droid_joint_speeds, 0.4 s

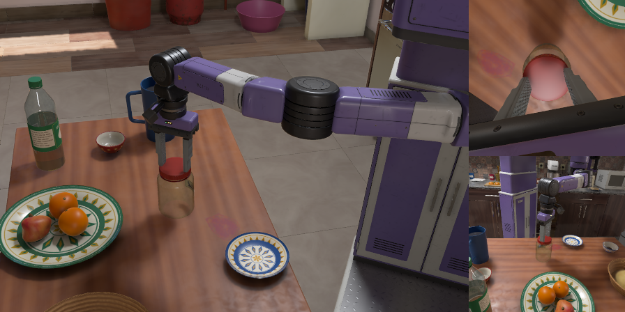R joints 63 93 98 47 83 87 69, 366 -687 149, 1 0 -100, 1 -100 0, 55. Torso joints 349. Camera 1371 -189 964, -77 -26 -58, -34 94 3

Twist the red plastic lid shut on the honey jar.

[-0.01, -0.01, -0.03, 0.01, 0.02, 0.00, 0.96, 0.50, 0.000]
